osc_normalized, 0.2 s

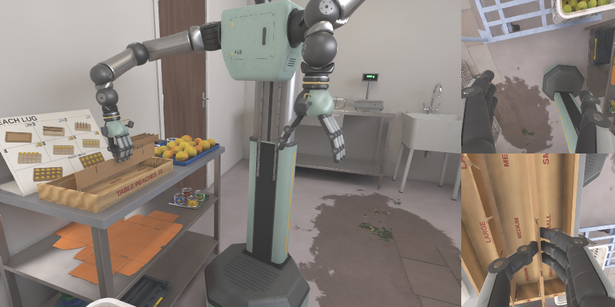R 505 -350 116, -7 12 -99, -25 96 13, 0, tips 0 -7 144, 23 8 146, 0 8 146, -23 8 146. L 432 365 255, 0 0 -100, 0 -100 0, 126, tips 0 76 145, 23 -74 147, 0 -74 147, -23 -74 147. Base. Camera 1071 576 421, -79 -55 -27, -58 81 2

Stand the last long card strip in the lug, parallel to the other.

[0.005, -0.005, -0.042, 0.000, 0.000, 0.000, 1.00, 0.000, 0.000, 0.000, 0.000, 0.000, 0.000, 0.000, 0.000, 0.000, 0.000, 0.000, 0.000, 0.000, 0.000, 0.000, 0.000, 0.000, 0.000, -1.00, 0.000, 0.000, 0.000, 0.000, 0.000, 0.000, 0.000, 0.000, 0.000, 0.000, 0.000, 0.000, 0.000, 0.000, 0.000]
